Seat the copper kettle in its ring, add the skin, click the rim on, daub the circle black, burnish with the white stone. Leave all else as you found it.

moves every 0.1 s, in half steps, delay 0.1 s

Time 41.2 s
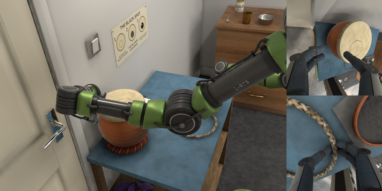C536 R572735526496600497582505557013t500485646i512515646m488516646e644656476 L448665450504590543544460580045t500532645i512470646m488469646e523627396

Rt500503500i500495500m500495500
Ri500499500m500499500
Rt500518491i500486494m500485494
Rt500534477i500473486m500473486
Rt500541465i500465478m500464478
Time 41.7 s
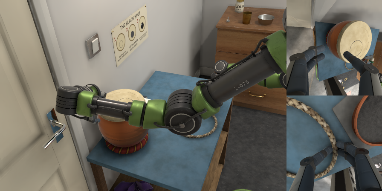C536 R572735526496600497582505557008t500488646i512513647m488514647e644656476 L448665450504590543544460580045t500532645i512470646m488469646e523627396

Rt500540468
Rt500538469
Rt500537470i500464478
hold
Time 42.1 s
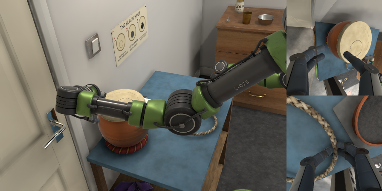C536 R571735526496600497582505557005t500491643i512513646m488514646e644656476 L448665450504590543544460580045t500532645i512470646m488469646e523627396

hold
R502480498498500502500
R502454498497500504500
R494422499497496506500
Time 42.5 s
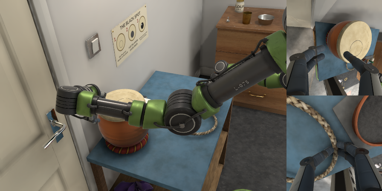C536 R572735526496600497582505557005t500491643i512513646m488514646e644656476 L448665450504590543544460580045t500532645i512470646m488469646e523627396

R484400497497490507500
R466382496498480510500
R450372495495470513500
R434368494495460517500
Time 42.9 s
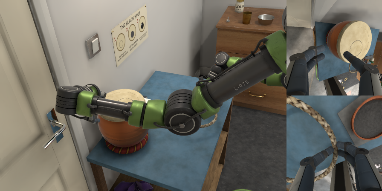C536 R569722526493600496579509560005t500491643i512513646m488513646e645656475 L448665450504590543544460580045t500532645i512470646m488469646e523627396

R422370494492456521500
R412374492492454521500
R406380491490456519500
R399388487491460515500
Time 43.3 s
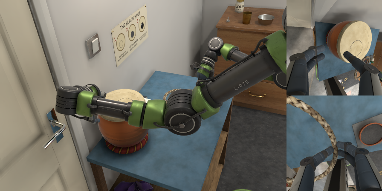C536 R557701525484598491563517576005t500491643i512513646m488514646e638657483 L448665450504590543544460580045t500532645i512470646m488469646e523627396

R389396485492464513500t500537471m500464478
R379408482495470507500
R371418480497478504500
R364430477500484500500
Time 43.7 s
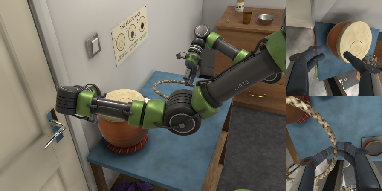C536 R540685523480597483545524586005t500491643i512513646m488514646e625655494 L448665450504590543544460580045t500532645i512470646m488469646e523627396

R358442474503490496500
R355454471505494493500
R353464470508498491500
R351472468510500490500
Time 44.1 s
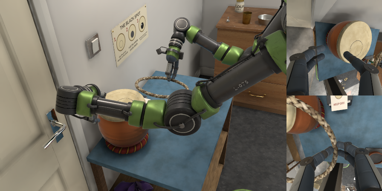C536 R519676520484597483539522589005t500491643i512513646m488513646e606649502 L448665450504590543544460580045t500532645i512470646m488469646e523627396

R351480468510502488500
R351488468512502488500
R357496471513502486500
R377502475510502488500
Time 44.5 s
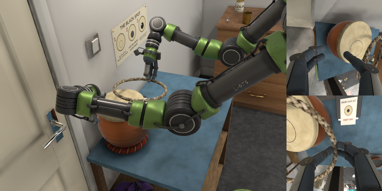C536 R495672515491599488540515590005t500491643i512513646m488513646e586638505 L448665450504590543544460580045t500532645i512470646m488469646e523627396

R404508480510502492500t500537472i500464477
R441508487
R472504495504502499500
hold
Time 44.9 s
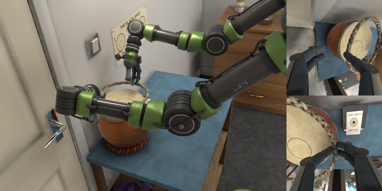C536 R477673512497600493542507591005t500491643i512513646m488513646e570624505 L448665450504590543544460580045t500532645i512470646m488469646e524627396

hold
hold
hold
R504498501498500502500
